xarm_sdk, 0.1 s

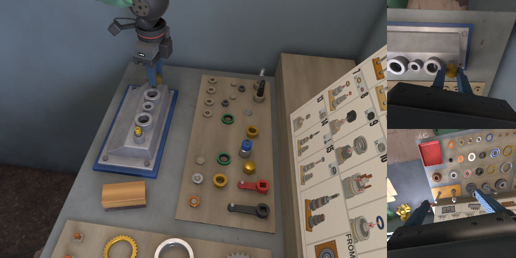R 633 -105 400, 0 0 -100, 0 100 0, 110. L 586 716 96, 0 0 -100, 28 96 0, 25. Base. Camera 710 111 601, -2 65 -76, 100 6 2
right.set_servo_cartesian([633.1, -104.7, 400.1, -179.8, -0.1, 180.0])
right.set_gripper_position(850)
left.set_servo_cartesian([586.1, 715.8, 96.4, 179.9, 0.1, 163.7])
left.set_gripper_position(196)
base.move(0.0, 0.0, 0.0)

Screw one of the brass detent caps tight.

right.set_servo_cartesian([633.1, -105.1, 400.0, -179.9, -0.1, 180.0])
left.set_servo_cartesian([586.2, 715.1, 97.2, 180.0, 0.1, 137.7])
left.set_gripper_position(3)
